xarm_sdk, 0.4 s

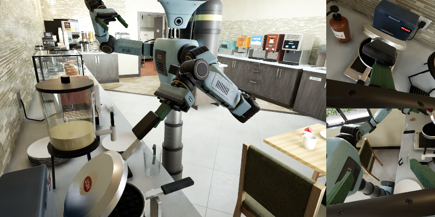R 332 -40 626, -37 75 -55, 92 37 -13, 110. L 392 573 368, 75 23 -62, 29 -96 0, 0. Camera 602 1048 607, -42 -84 -36, -90 44 2
right.set_servo_cartesian([332.5, -40.2, 625.8, -166.9, -55.7, 100.8])
right.set_gripper_position(850)
left.set_servo_cartesian([392.4, 573.3, 367.6, -179.9, -51.7, 16.5])
left.set_gripper_position(0)

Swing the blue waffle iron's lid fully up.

right.set_servo_cartesian([332.9, -40.3, 625.7, -166.9, -55.7, 100.8])
left.set_servo_cartesian([463.9, 573.7, 429.6, -180.1, -54.1, 18.5])
left.set_gripper_position(1)
